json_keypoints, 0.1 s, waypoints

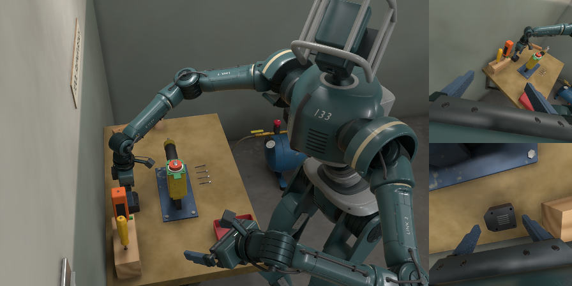R 567 -333 63, 0 0 -100, 26 97 0, 90. L 517 188 337, 35 -80 -50, -92 -40 1, 110. Base. Camera 808 826 1147, -35 -71 -61, -89 45 -1
{"right": {"points": [566.9, -332.8, 183.2, 552.7, -386.0, 63.3, 581.3, -280.2, 63.0]}, "left": {"points": [475.7, 283.2, 396.2, 457.6, 161.6, 337.2, 576.7, 213.7, 336.4]}, "base": [0.0, 0.0, 0.000]}

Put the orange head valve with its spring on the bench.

{"right": {"points": [542.1, -320.9, 246.0, 526.8, -373.8, 126.1, 555.5, -268.0, 125.9]}, "left": {"points": [474.9, 283.5, 395.8, 456.6, 161.9, 336.6, 575.7, 214.0, 335.4]}, "base": [0.4, 0.5, 0.000]}
